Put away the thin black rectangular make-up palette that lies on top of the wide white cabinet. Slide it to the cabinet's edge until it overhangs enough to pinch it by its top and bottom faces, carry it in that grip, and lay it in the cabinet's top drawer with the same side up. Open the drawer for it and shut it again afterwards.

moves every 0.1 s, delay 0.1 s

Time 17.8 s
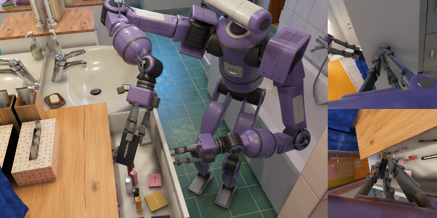C541 R468674419477569432520572567017e443614532 L505712427403504478504600501010e642728468

R505518520503483498500
R506522521502483499500
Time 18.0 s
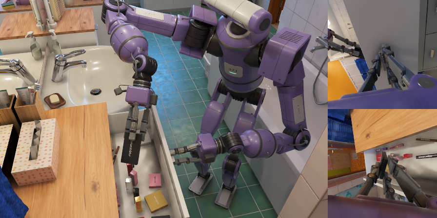C541 R470678423488572431512570571017e442615539 L505712427403504478504600501010e642728468

R507525522501482499500
R507526522501481500500
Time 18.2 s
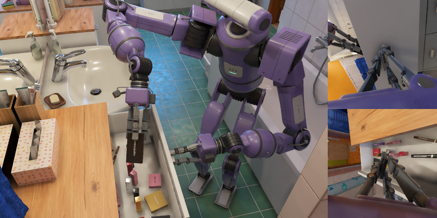C541 R472684429500573431500569573017e442618548 L505712427403504478504600501010e642728468

R506527522501482500500
R506527520501483500500
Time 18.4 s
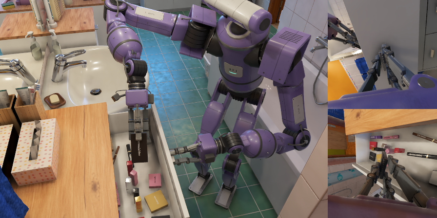C541 R473689433507573432492568572017e442618550 L505712427403504478504600501010e642728468

R505529517501485500500
R503532512501489501500
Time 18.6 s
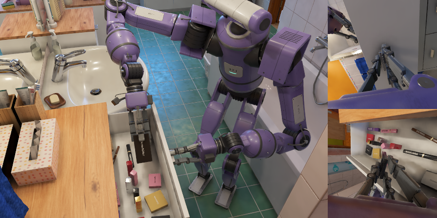C541 R474695438516573434483568571017e442620554 L505712427403504478504600501010e642728468

R502535506500494501500e498505491
R502533502500497500500e497507488
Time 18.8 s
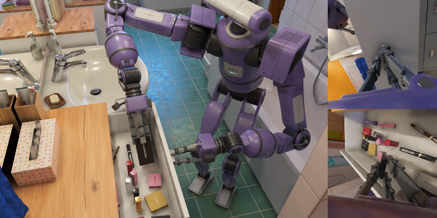C541 R474702440520574435478568570017e441621554 L505712427403504478504600501010e642728468

R500527500e497509490
R499521501
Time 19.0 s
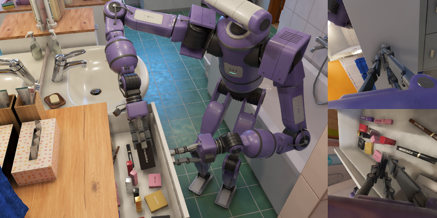C541 R475711440521573436477568570017e440624550 L505712427403504478504600501010e642728468

R500515501
R499509504502501501500
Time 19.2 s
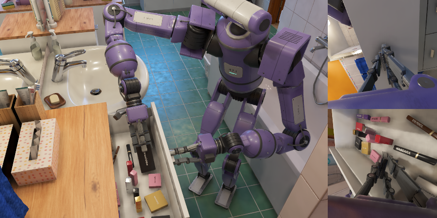C541 R475714440521573435477568570017e440625549 L505712427403504478504600501010e642729468

R497507508503501501500
R496509510504500501500
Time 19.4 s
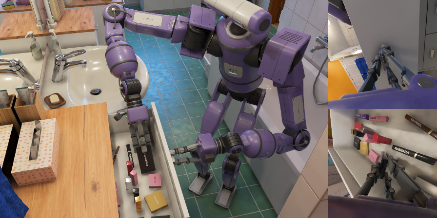C541 R474715441520574436477568570017e440625550 L505712427403504478504600501010e642729468

R496512511505500501500
R496514511506500501500
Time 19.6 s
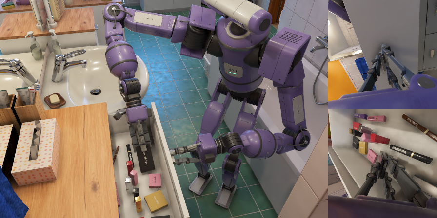C541 R474716443521574436477567570018e440625551 L505712427403504478504600501010e642729468

R496515512507500502508
R497517511507501502500
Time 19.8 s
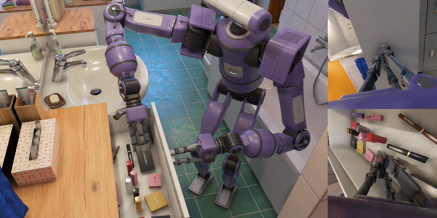C541 R473717445521575437476566571021e440626552 L505712427403504478504600501010e642729468

R497518510508501502500
R497519510509500502500
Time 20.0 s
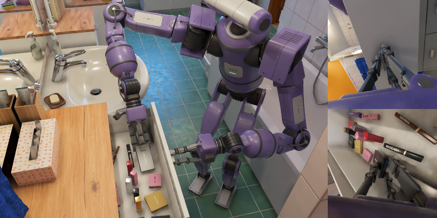C541 R472720447520576438476565572024e440626552 L505712427403504478504600501010e642729468

R497519508509500502507
R499516505507500502500
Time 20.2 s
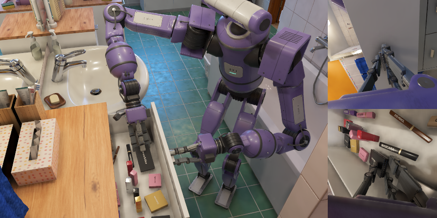C541 R472722449519578440475563574027e440626552 L505712427403504478504600501010e642729468

R499512502505500501510
R500508501504500501506
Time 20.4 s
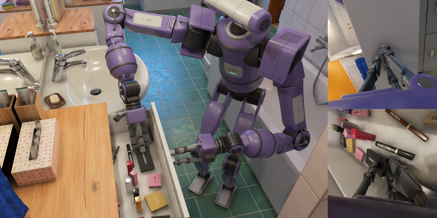C541 R472725450519580442475561576031e440627552 L505712427403504478504600501010e642729468

R500500500
R500496502
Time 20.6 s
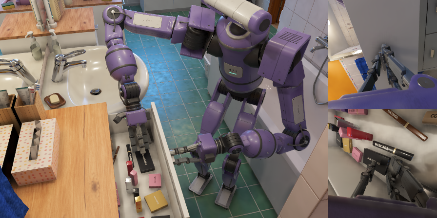C541 R471726450518581444475559577037e440627550 L505712427403504478504600501010e642729468

R499496503501500500500
hold
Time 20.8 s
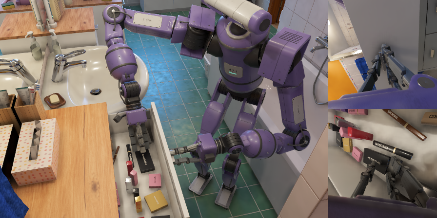C541 R471725450518581444475559577037e440627551 L505712427403504478504600501010e642729468

R499499500
hold
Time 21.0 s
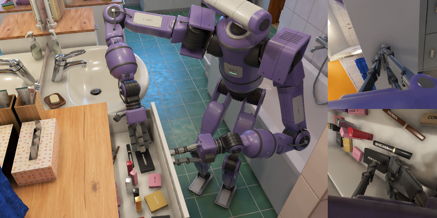C541 R471725451518581445475558577034e440626551 L505712427403504478504600501010e642729468

hold
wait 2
R499493503
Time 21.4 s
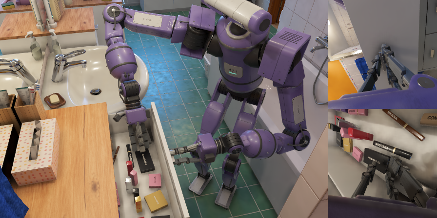C541 R471724451518581445475558577034e440626551 L505712427403504478504600501010e642729468

R498482506
R498469507
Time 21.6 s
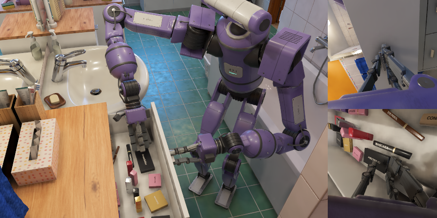C541 R471722452518581445475558577034e441625555 L505712427403504478504600501010e642729468

R498459507
R498452506
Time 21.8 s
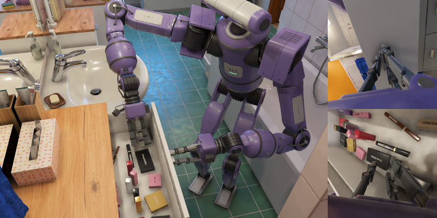C541 R470714453518581445475558577034e442622561 L505712427403504478504600501010e642729468

R498449505500500500540
R499448505500500500540
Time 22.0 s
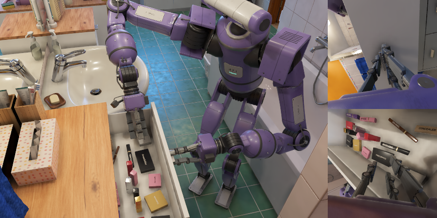C541 R470703455518581445475558577034e444620567 L505712427403504478504600501010e642729468

R499449504500500499540 L499502498
R499454504500500499540 L496502498
